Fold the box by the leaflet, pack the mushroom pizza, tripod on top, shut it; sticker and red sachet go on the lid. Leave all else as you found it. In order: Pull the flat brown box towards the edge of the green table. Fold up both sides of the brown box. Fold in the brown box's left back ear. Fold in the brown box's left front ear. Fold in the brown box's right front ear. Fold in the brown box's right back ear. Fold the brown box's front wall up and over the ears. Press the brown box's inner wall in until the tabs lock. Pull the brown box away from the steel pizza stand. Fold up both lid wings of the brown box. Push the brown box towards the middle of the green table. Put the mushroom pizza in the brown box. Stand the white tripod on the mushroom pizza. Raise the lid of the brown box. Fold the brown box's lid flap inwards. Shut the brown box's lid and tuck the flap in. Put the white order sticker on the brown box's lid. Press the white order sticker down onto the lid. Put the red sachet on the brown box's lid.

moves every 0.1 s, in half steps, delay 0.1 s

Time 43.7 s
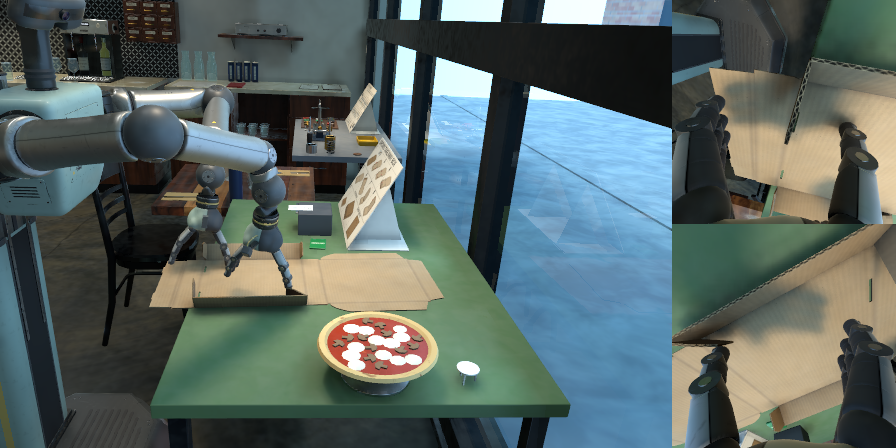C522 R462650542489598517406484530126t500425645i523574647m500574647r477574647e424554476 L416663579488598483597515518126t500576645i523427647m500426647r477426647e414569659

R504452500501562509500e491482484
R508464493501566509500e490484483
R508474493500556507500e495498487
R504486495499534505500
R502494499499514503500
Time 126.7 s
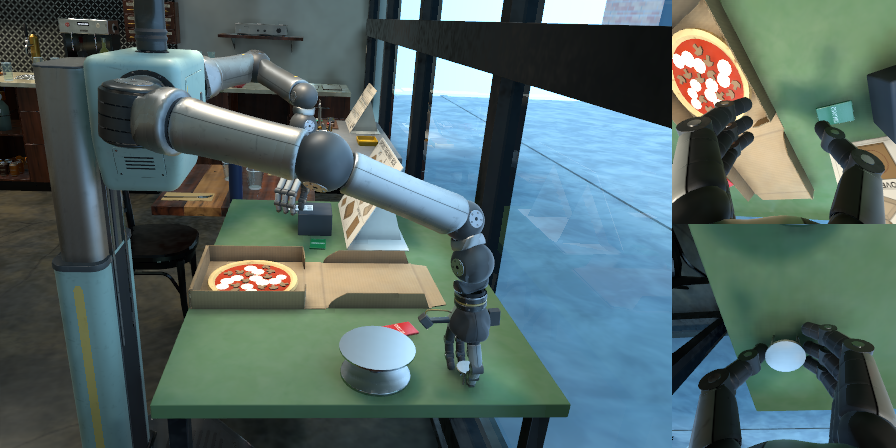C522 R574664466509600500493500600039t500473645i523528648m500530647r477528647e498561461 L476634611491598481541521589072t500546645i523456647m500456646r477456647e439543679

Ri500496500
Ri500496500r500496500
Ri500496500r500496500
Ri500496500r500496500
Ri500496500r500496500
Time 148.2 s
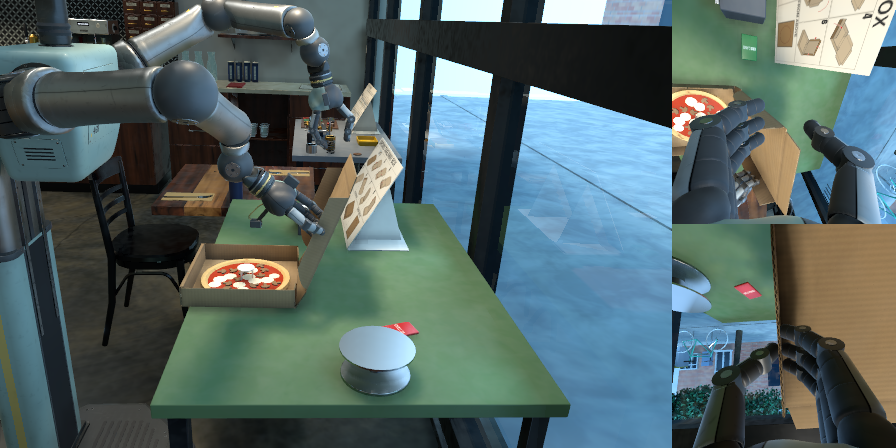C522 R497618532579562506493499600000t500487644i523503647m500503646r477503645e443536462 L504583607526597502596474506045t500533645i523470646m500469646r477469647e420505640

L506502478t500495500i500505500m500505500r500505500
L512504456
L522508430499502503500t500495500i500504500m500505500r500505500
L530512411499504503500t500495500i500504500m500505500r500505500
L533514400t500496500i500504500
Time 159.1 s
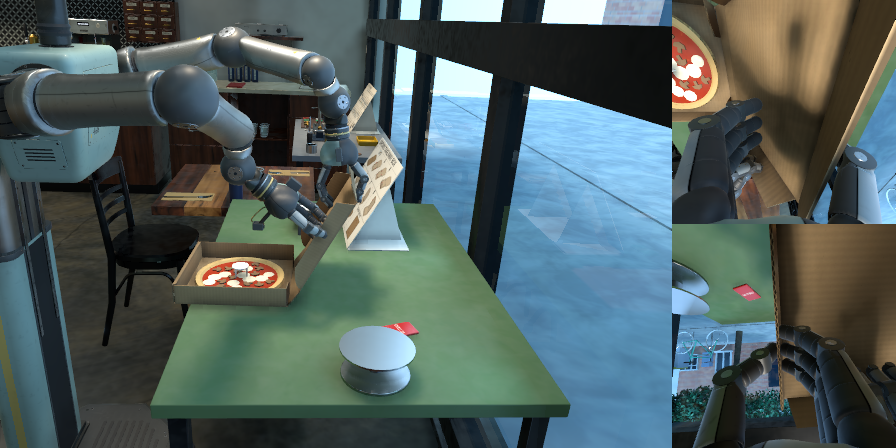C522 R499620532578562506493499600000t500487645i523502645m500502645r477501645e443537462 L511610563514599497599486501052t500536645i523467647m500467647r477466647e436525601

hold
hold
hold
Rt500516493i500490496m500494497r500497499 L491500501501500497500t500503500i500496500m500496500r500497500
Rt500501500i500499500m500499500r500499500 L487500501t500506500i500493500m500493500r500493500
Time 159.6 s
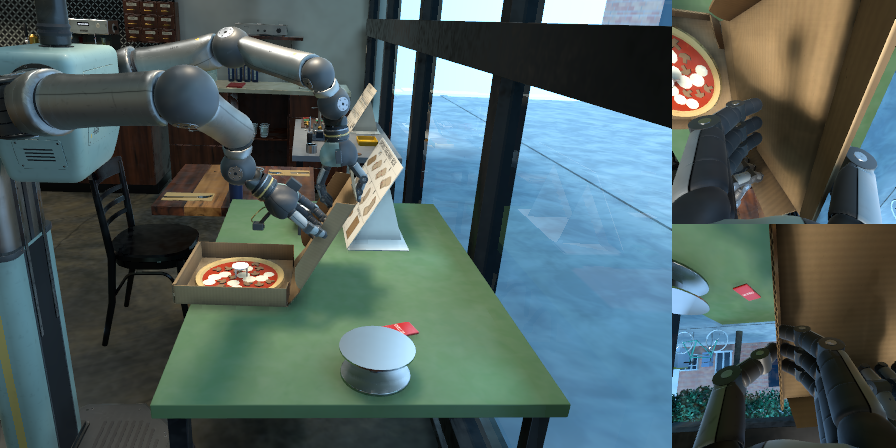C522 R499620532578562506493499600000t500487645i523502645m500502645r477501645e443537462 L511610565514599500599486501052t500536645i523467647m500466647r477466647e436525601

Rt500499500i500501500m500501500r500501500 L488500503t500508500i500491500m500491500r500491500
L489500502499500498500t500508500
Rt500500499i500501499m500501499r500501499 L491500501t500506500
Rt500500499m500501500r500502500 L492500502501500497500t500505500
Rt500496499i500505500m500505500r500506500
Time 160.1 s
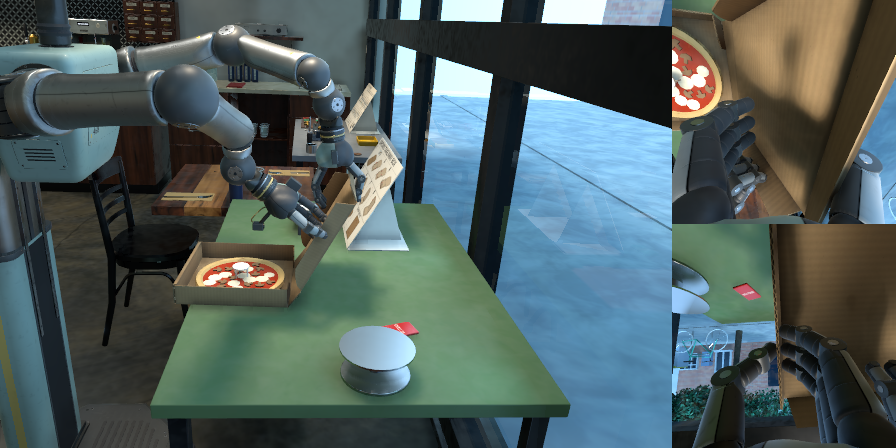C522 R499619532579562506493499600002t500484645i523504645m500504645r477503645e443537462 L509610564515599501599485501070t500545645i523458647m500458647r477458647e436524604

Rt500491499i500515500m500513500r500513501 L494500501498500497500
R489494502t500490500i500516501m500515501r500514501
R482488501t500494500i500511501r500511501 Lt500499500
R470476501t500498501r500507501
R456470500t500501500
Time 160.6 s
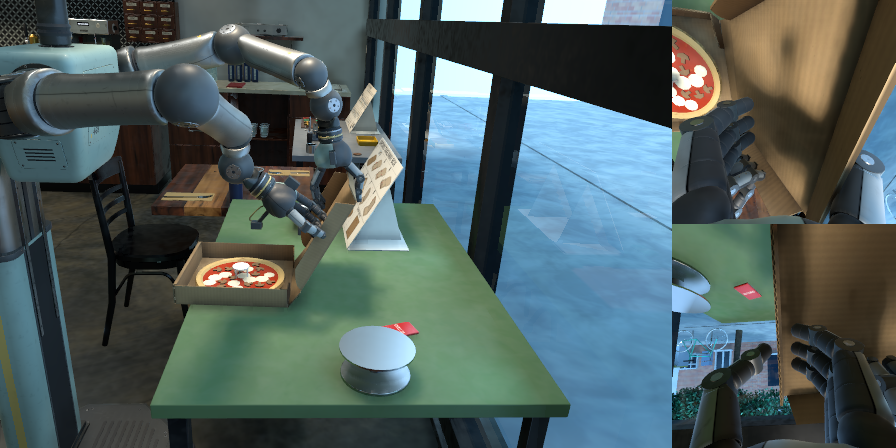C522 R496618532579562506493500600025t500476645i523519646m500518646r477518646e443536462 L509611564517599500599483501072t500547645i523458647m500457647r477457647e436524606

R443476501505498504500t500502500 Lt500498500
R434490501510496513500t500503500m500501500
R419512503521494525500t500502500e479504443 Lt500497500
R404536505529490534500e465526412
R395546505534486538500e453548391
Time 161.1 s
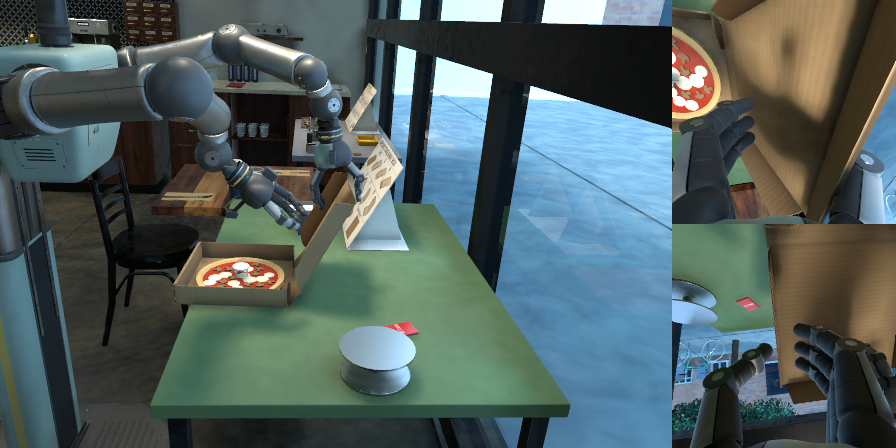C522 R478617532569570517490487599024t500478645i523519646m500520647r477520646e439536451 L508611565517599500599483501070t500546645i523458647m500457647r477457647e436524606

R394546508535486540500
R395548510536486542500 Lt500498500
R396548511535486540500
R395546514535486537500e428558426
R395546519533490534500e439554445
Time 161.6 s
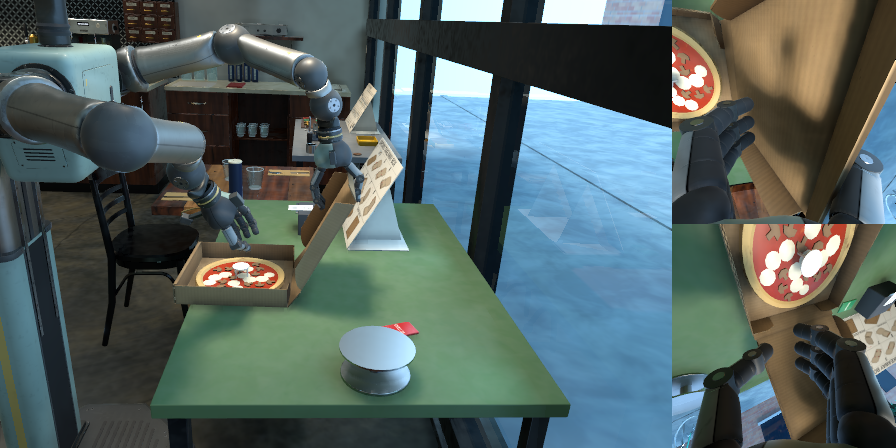C522 R449630535537580548489452587024t500478645i523519646m500520647r477520646e422552426 L509611564517599500599483501069t500544645i523458647m500457647r477457647e436524606

R396544528529494527500e455556470 Lt500499500
R395546537525498520500
R397544541522502518500
R398542540522504518500
R397542541523504517500e472576504 Lt500499500
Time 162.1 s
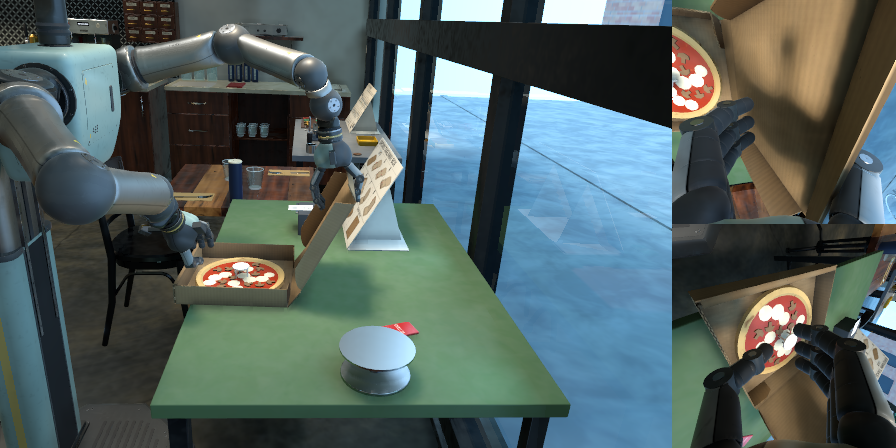C522 R421642544519571567500431573024t500478645i523519646m500520647r477520646e413570422 L508611564517599500599483501069t500544645i523458647m500457647r477457647e436524606

R400540539522504515500 Lt500499500
R421532531518502511500 Lt500499499
R442524524511502507500
R467512514507500505500
hold
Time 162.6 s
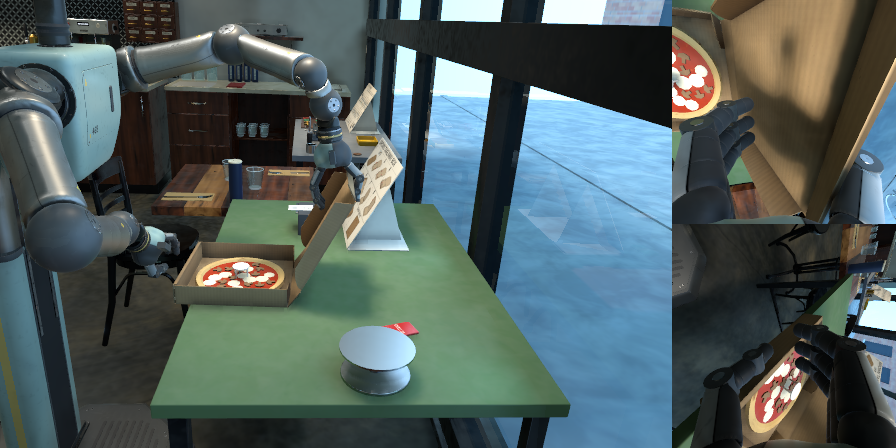C522 R400652552513562577510422561024t500478645i523519646m500520647r477520646e407585424 L508611564517599500599483501068t500544644i523458647m500457647r477457647e436524606

R498500501500500500500 Lt500501500
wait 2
Lt500501501
hold
R499498503 Lt500500501
hold
R498500504
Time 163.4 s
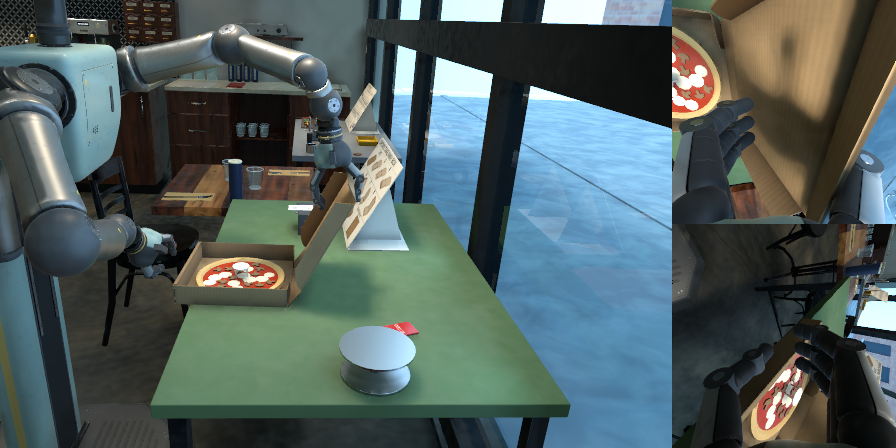C522 R400652552513561578510421561024t500478645i523519646m500520647r477520646e407585424 L508611564517599500599483501070t500545645i523458647m500457647r477457647e436524606

R498500504 Lt500499500
hold
hold
R497510502494500501500
R498522504485500502500
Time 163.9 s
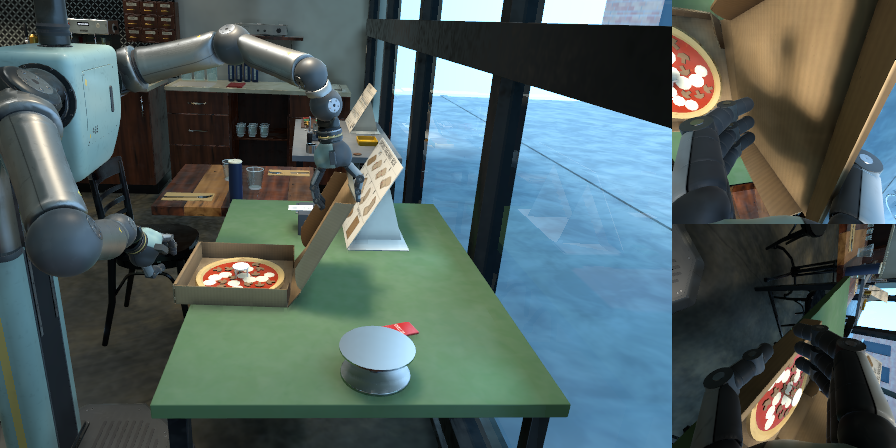C522 R400653553513563577510422562024t500478645i523519646m500520647r477520646e408586425 L508611564517599500599483501070t500545645i523458647m500457647r477457647e436524606

R501532506480498502500 L497498502501500497500t500499500
R505536509479498503500e551500545 L495496503
R515526505483500503500 L483492503501500495500
R524510502491500501500 L474488503501500490500
R529504502 L467484503500500488500
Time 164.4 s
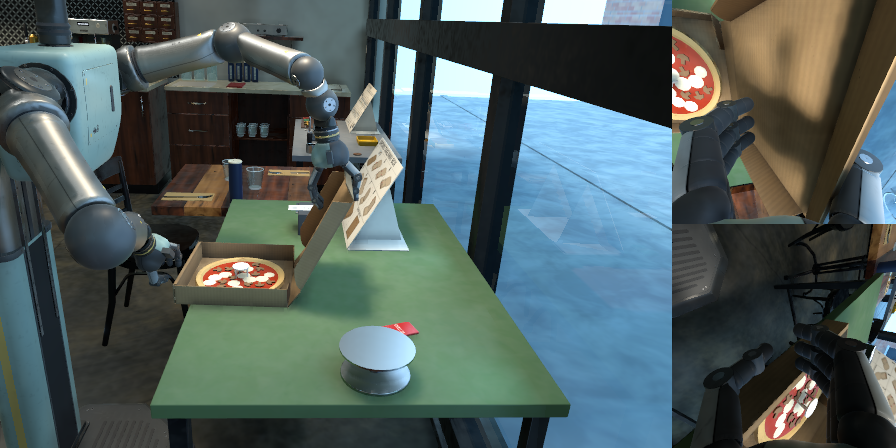C522 R404660554511574567512432573024t500478645i523519646m500520647r477520646e417586433 L506610564521598501598479501069t500545645i523458647m500457647r477457647e435522610

R529500502 L464482502499498487500
R532500503 L464484502499498487500
R533500502 L464484502499500487500
R529500502498500501500 L466486501500500488500
R522500501 L464486502500498488500
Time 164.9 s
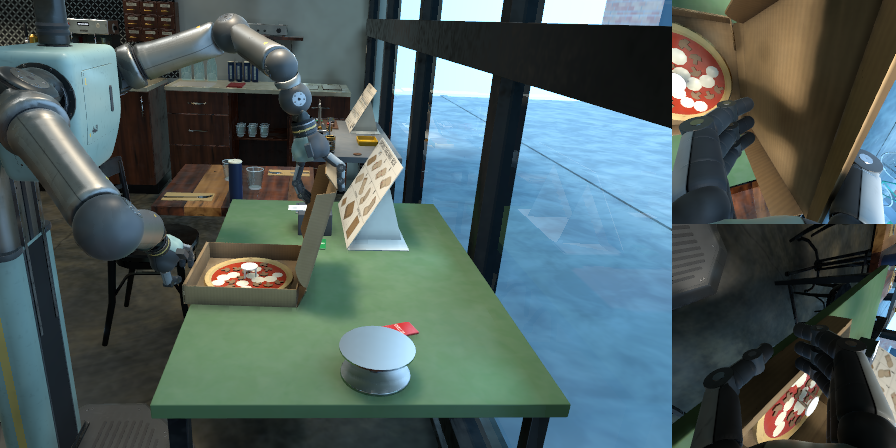C522 R411660554510574566511433573024t500478645i523519646m500520647r477520646e420582434 L497605564533594501594467502069t500545645i523458647m500457647r477457647e432517621

L463484503500498488500
R503500501 L454484501500500488500
L437490499500500488500
L419496500500500488500
L409500499499500491500e487480510
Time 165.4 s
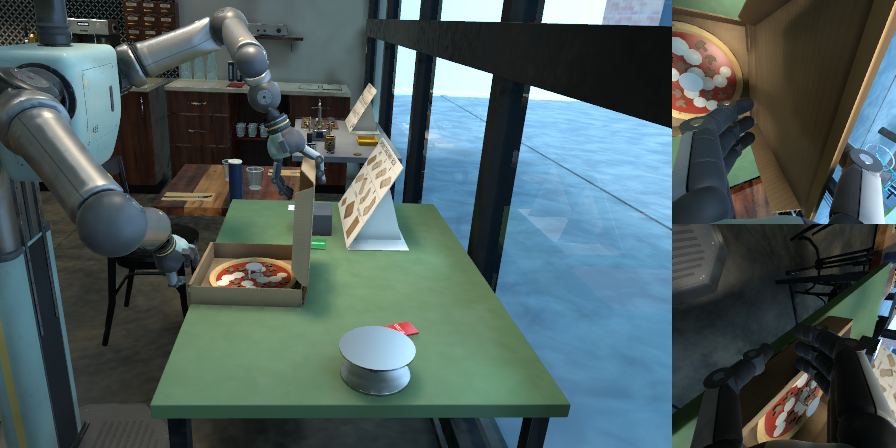C522 R413660554510574566511433573024t500478645i523519646m500520647r477520646e420582434 L482603564544590501590456503069t500545645i523458647m500457647r477457647e429513628

L404506497e482462492
L407514498e487466485
L411518498502500503500
L428518500500500504500
L449514499e497490488
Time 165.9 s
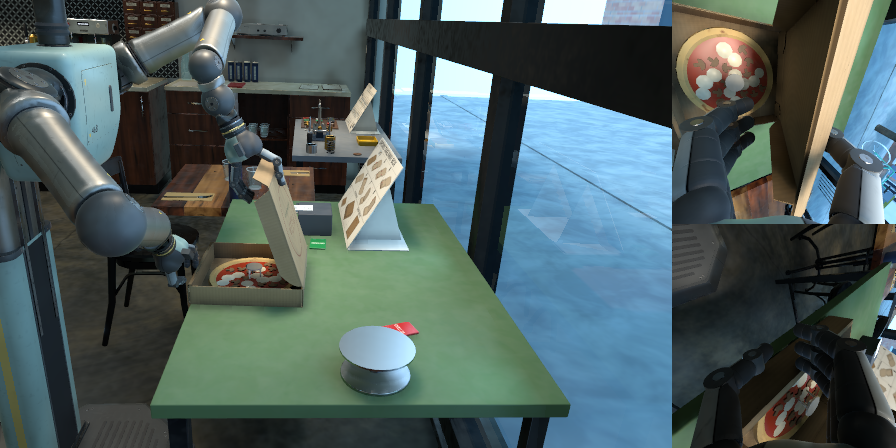C522 R413660554510574566511433573024t500478645i523519646m500520647r477520647e421582434 L458606563544590501590456503069t500545645i523458647m500457647r477457647e427507625

L470508501e495486487
L489500502501500502500t500499500
R498500501 L497498502t500499499
Rr500499500
hold
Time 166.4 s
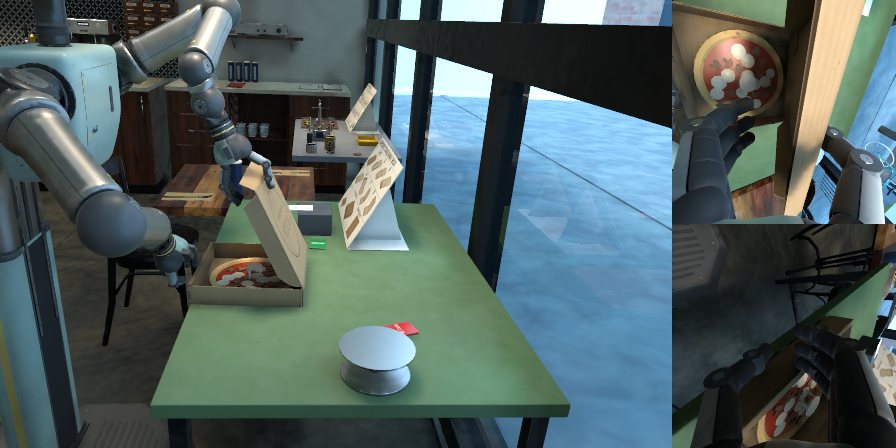C522 R413660554510574566511433573024t500478645i523519646m500520647r477520646e420582434 L455607563543590502590457503069t500545644i523458647m500457647r477457647e426505624

hold
Rr500499501 L497498499
L499500498t500499500
hold
Rr500499500
hold
Lt500499501
Rr500499499 L489502502
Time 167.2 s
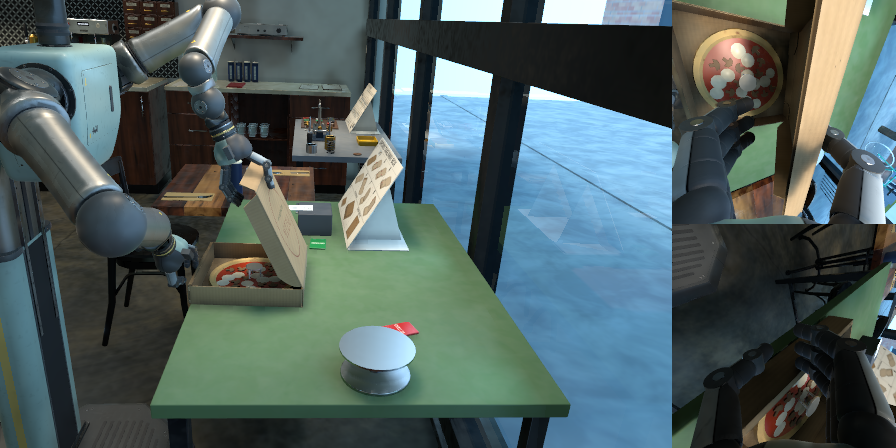C522 R413660554510574566511433573024t500478645i523519646m500520647r477520647e420582434 L455608563543590502590457503070t500545644i523458647m500457647r477457647e426505623

L478508501
L461516500499500503500
L443526498500500507500
L437532499500500512500
L435534498500500516500t500498500
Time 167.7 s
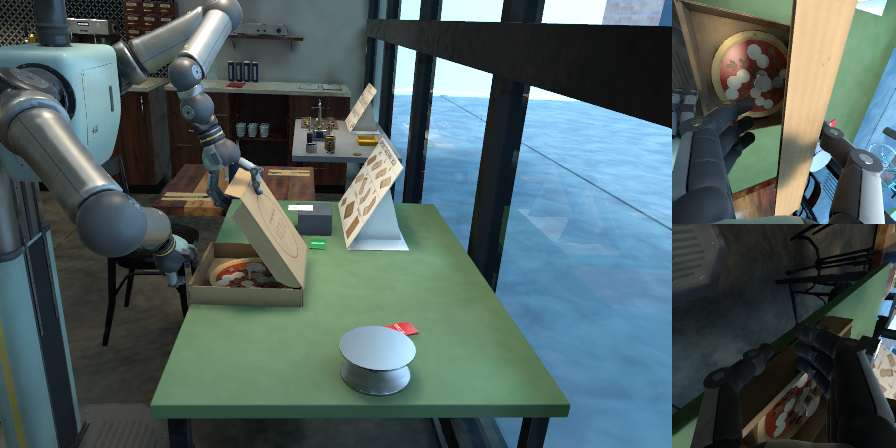C522 R413660554510574566511433573024t500478645i523519646m500520647r477520647e421582434 L444613563539592502592461503070t500545645i523458647m500457647r477457647e428507620

L437536499499500522500
L440540500499500526500e512528505
Rr500500499 L450538501499500526500
L462530501500500521500
L475518501500500512500
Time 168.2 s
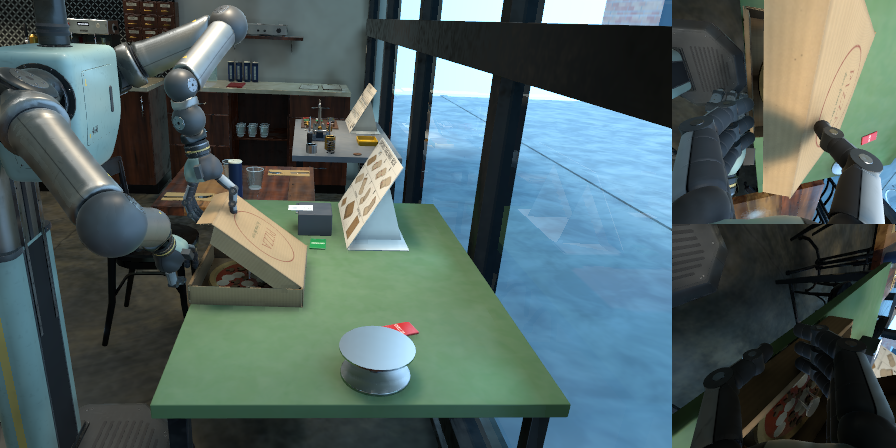C522 R413660554510574566511433573024t500478645i523519646m500520647r477520646e421582435 L429623562519598501598481503070t500545645i523458647m500457647r477457647e431514621

L487508501
Rr500500501
hold
hold
R490496478502500499500
R480490454502498499500e462478450
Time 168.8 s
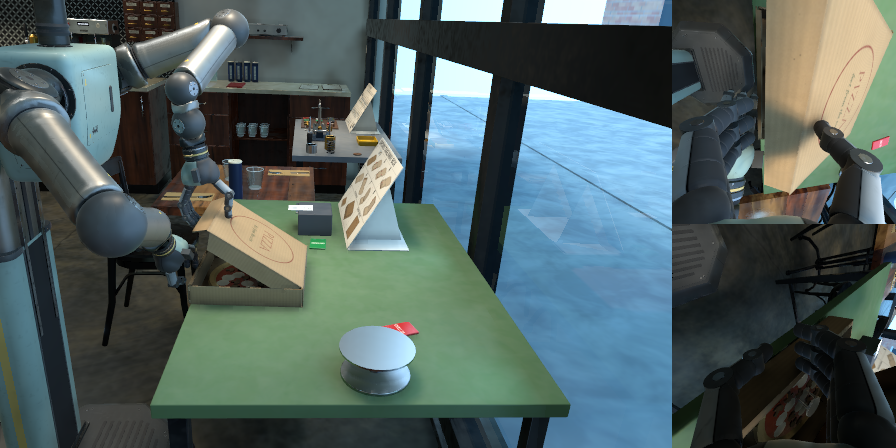C522 R413660554510574566511433573024t500478645i523519646m500520647r477520647e419581432 L428624562517599501598483503069t500545645i523458647m500457647r477457647e432515621

R485480426502496499500e448452430
R500470408500494500500
R519462401497494502500 Lt500498500
R535456404492492502500 Lt500498499
R544454408489492502500
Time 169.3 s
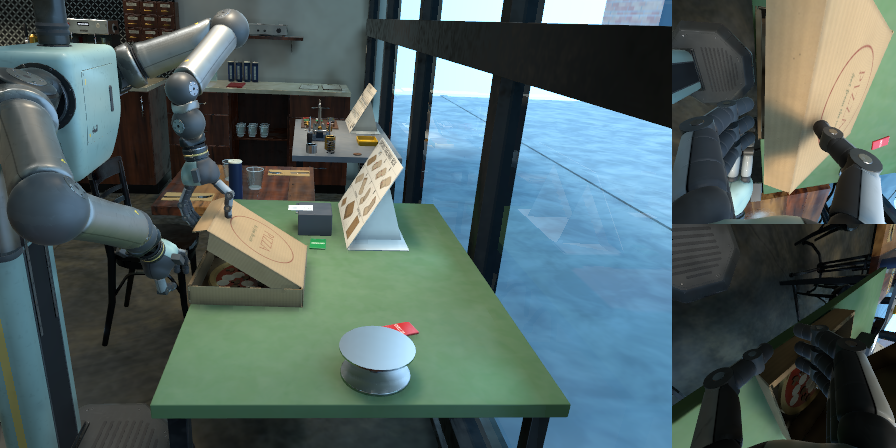C522 R414653530508575566508433574024t500478645i523519646m500520647r477520647e401564413 L428624562517599501598483503069t500544645i523458647m500457647r477457647e432515621

R549454412489492502500 L499500503t500499499
R565466437491490501500
R588478461493490500500 L497500502
R603488487494492501500e565484529 L495506503500500504500t500500501
R614492501492492502500 L490512503500500507500
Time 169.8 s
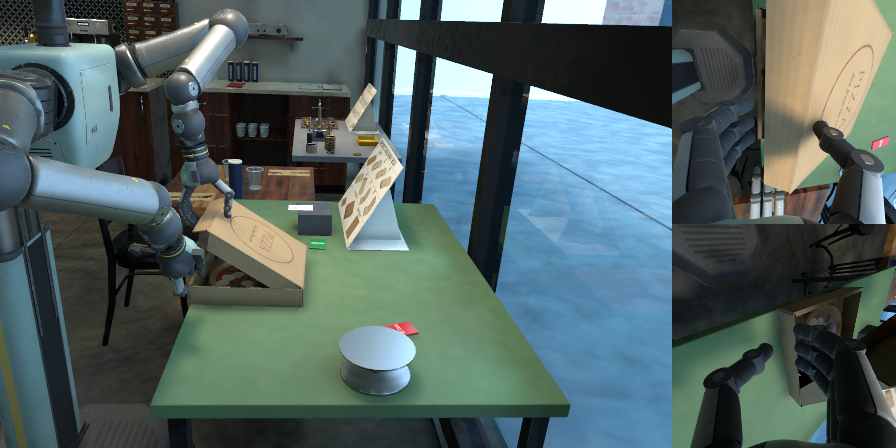C522 R432644512502579561502439579024t500478645i523519646m500520647r477520647e399554411 L428625562517599501599483503068t500543644i523458647m500457647r477457647e432516621

R618494508488492500500 L488516503499500510500t500501501
R614494510487494498500 L482518501500500512500t500501500
R614492510483496498500 L481520499500500512500
R615492512476498498500e593476582 L482520501499500510500
R613494516471500498500e593470597 L486516504498500508500
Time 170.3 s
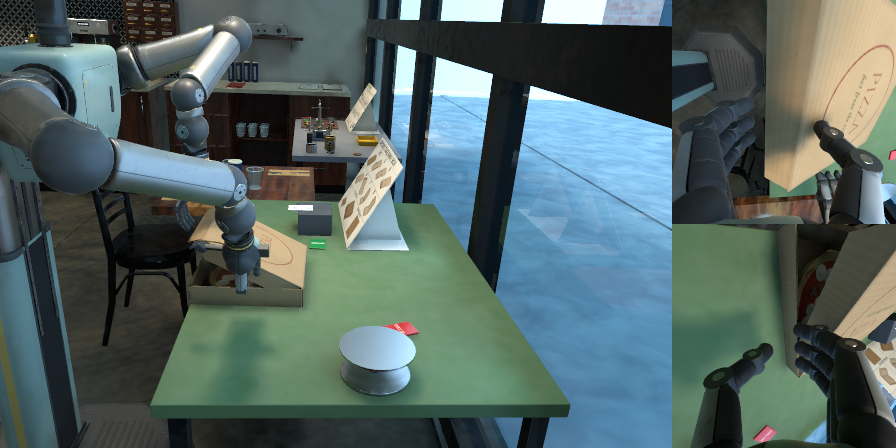C522 R465643514498586551497449586024t500478645i523519646m500520647r477520647e423550428 L424630562507600501600493503070t500545645i523458647m500457647r477457647e434521622

R613494520471500498500e589474606 L489510502500500507500
R605496530474500499500e578480616 L494504501
R591500542480500498500e565490617 L496500500
R567510568486500496500e554506614
R547518593e543514616
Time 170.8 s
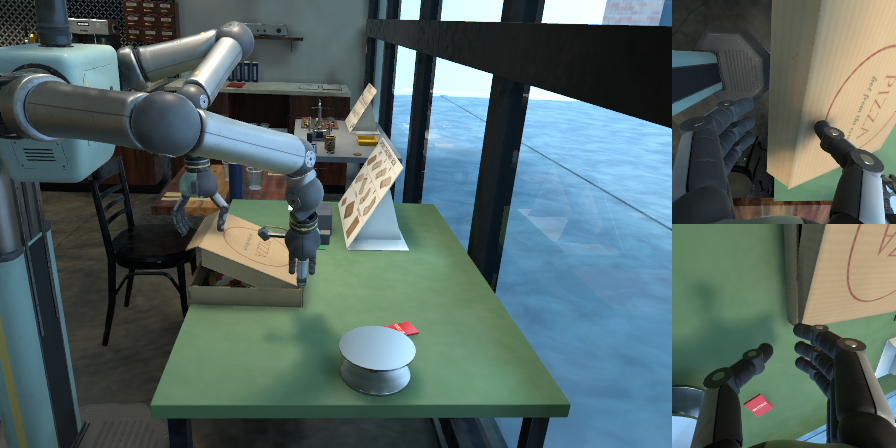C522 R494643523498595531497469595024t500478645i523519646m500520647r477520647e443546458 L423632562503600501600497503070t500545645i523458647m500457647r477457647e434523622

R537522605 Lt500499500
R533522606
R526518586
R519512561
R508504530
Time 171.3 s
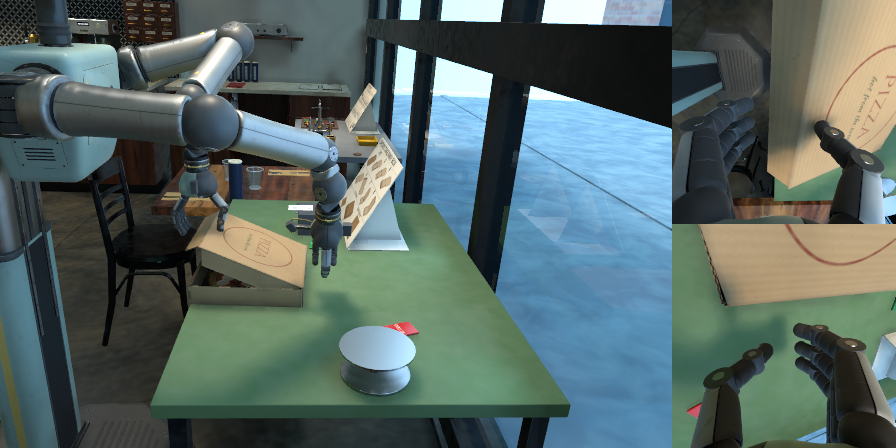C522 R503649548498596529497471596024t500478645i523519646m500520647r477520647e448552486 L423632562503600500600497503070t500545645i523458647m500457647r477457647e434523622

R501500509
hold
Lt500498501
hold
hold
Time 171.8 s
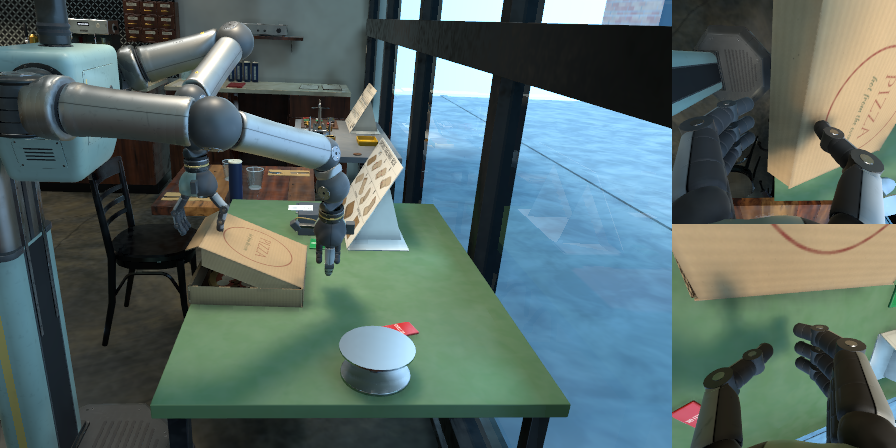C522 R504649551499596529497471596024t500478645i523519646m500520647r477520647e448552487 L423632562503600500600497503069t500544645i523458647m500457647r477457647e434523622

Lt500499500
R496496498
hold
hold
hold
R493510508 Lt500500499
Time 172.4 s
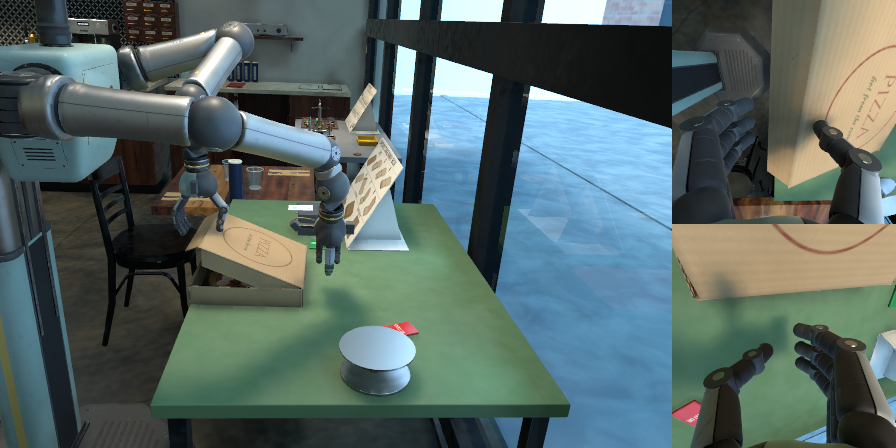C522 R504649550499596529497471595024t500478645i523519646m500520647r477520647e448552487 L422632562503600500600497503069t500544645i523458647m500457647r477457647e434523622

R492522518500502500500
R490536531
R487542537500502500500 L500500500
R483534531499502498500 L504504502499500503500
R480520518 L509508504499502503500
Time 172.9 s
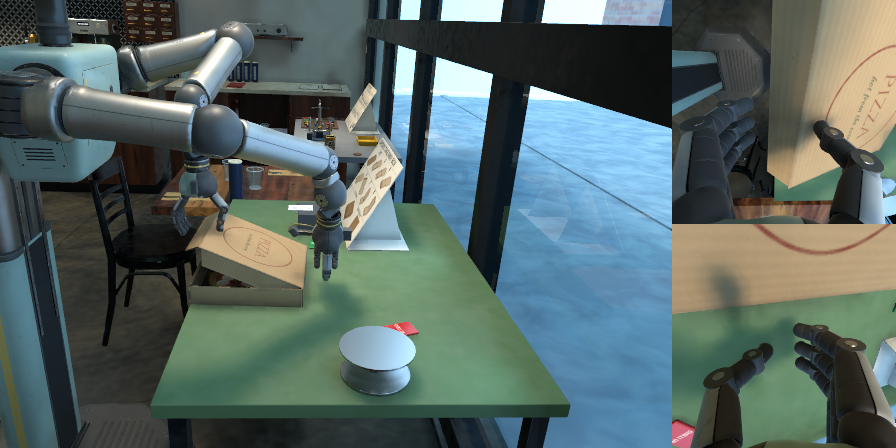C522 R502658557499596529498471596024t500478645i523519646m500520647r477520647e447559493 L423632562503600500600497503069t500544645i523458647m500457647r477457647e434523623

R477510508 L516512504500502504500t500501501
R477502500 L519514505
R485498497 L520514502501502497500
R490498499 L520514502499502491500t500501500
R493498500 L520516502499500487500
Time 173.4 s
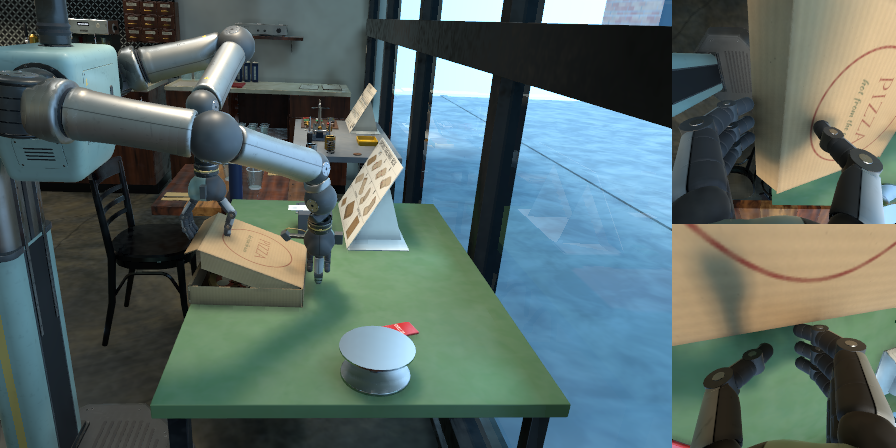C522 R498660559500596529498471596024t500478645i523519646m500520647r477520647e447559491 L428636563502600500600498501070t500545645i523457647m500457647r477457647e435526624

L522518501499500487500
L523518500501500490500t500499500
L523518500t500497500r500502500
L521516500t500494500i500504500m500504500r500504500
L516512500
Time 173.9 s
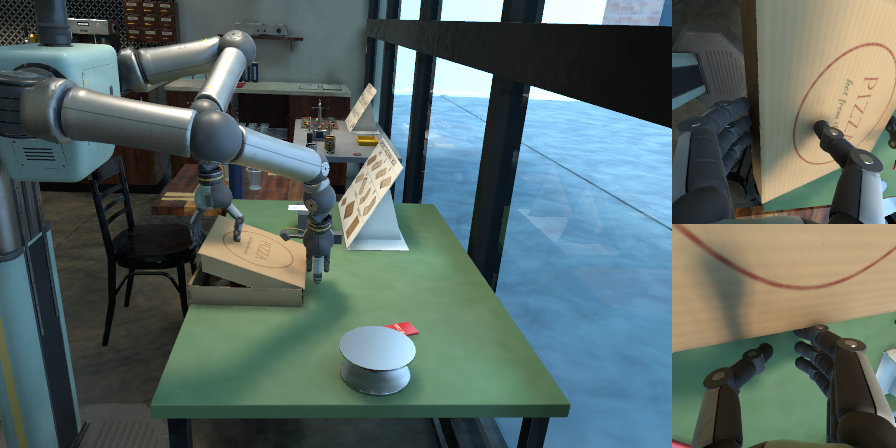C522 R498659559500596529499471596024t500478645i523520646m500520647r477520647e447559491 L434641563509600501600491502071t500543645i523454647m500454647r477454647e436529623

Ri500501501
hold
L504502500
Lt500502501i500504500m500504500r500504500
Lt500504501
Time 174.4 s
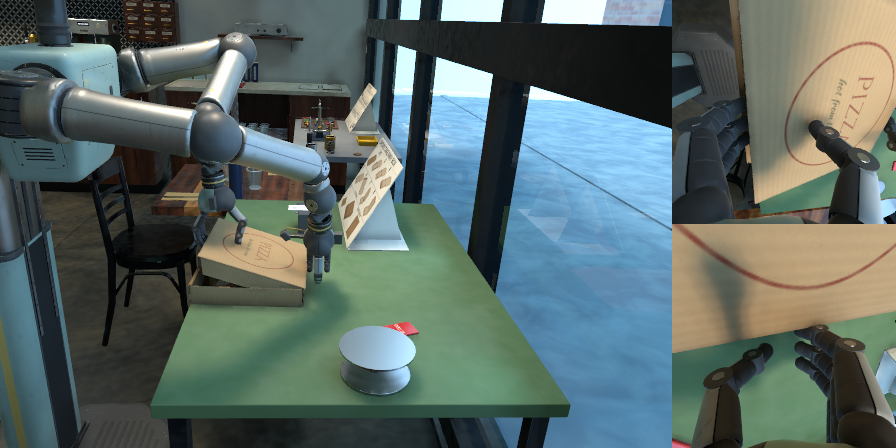C522 R498659559500596529499471596024t500478645i523520647m500520647r477520647e447559491 L435642563510599501599490501066t500538645i523454647m500454647r477454647e436529622

Li500503500m500503500r500503500
L500504500t500505501
Ri500500499 L497508499499500498500t500505500
L491516501499500494500i500502500m500503500e502504492
L486524499499500491500r500503500e505512481
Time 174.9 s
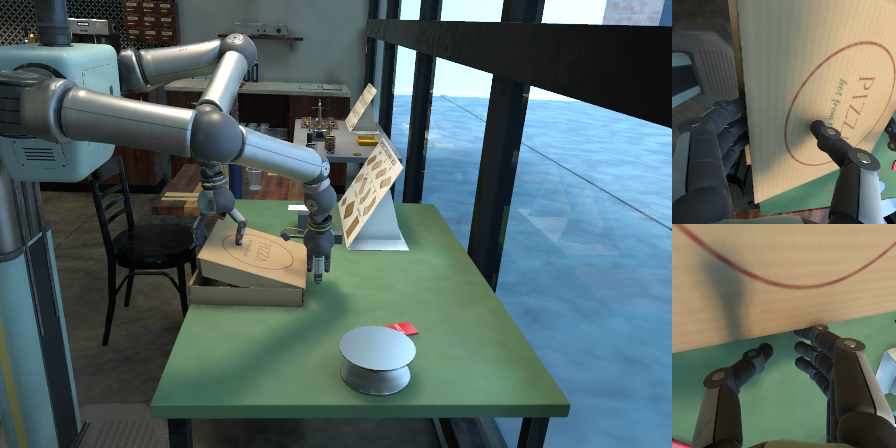C522 R498660559500596529499471596024t500478645i523520646m500520647r477520647e447559491 L434644564513599500599487501070t500542645i523453647m500454647r477454647e436530621

Ri500501500 L486528499500500488500t500501500i500503500
L486528499500500488500t500497500i500505500m500505500r500505500
L490524499499500491500t500493500i500507500m500507500r500507500
L492518498500500493500t500491499i500507499r500508499
L493512500
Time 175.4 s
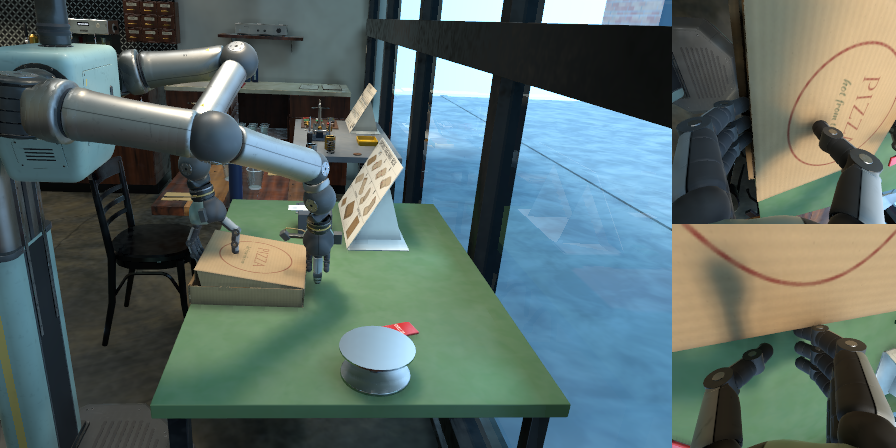C522 R497660559500596529498471596024t500478645i523520646m500520647r477520647e447559490 L432650563522597500597478501070t500543645i523455647m500455647r477455647e438535615

Lt500493499r500506499
L497504499t500496500i500503500m500504500r500503500
Ri500501501 Lt500498500i500502500m500502500r500502500
Lt500499500i500501500
L497504499499500503500t500500501m500501500r500501500
L493504500499500510500
